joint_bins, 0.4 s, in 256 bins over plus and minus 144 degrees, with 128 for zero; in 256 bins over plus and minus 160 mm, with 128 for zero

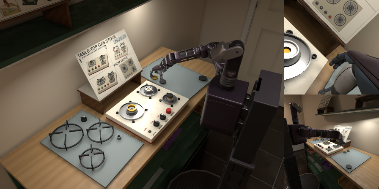R joints 90 70 -106 99 59 -46 49, 530 -347 892, 0 0 -100, 100 -10 0, 59, tips 13 4 104, 20 75 105, 5 75 105, -8 34 56, -18 33 50. Torso joints 640. Base. Camera -11 914 1873, 35 -69 -64, -89 -46 0

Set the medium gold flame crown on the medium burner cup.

123 121 129 106 135 133 123 185 128 128 128 128 128 128 128 128 128 128 128 128 128 128 128 128 128 128 128
